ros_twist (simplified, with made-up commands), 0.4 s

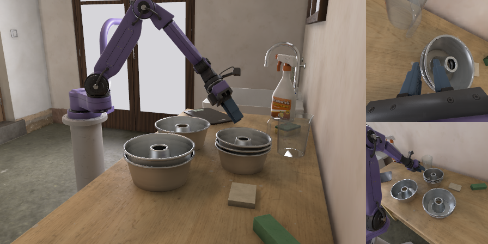R 576 4 133, 62 -27 -73, 23 -83 50, 26. Camera 665 -998 417, -25 92 -29, 96 27 0

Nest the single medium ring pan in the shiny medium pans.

twist: {linear: {x: -0.172, y: 0.132, z: 0.040}, angular: {x: -0.06, y: -0.01, z: 0.02}}
gripper: {position: 0.038}
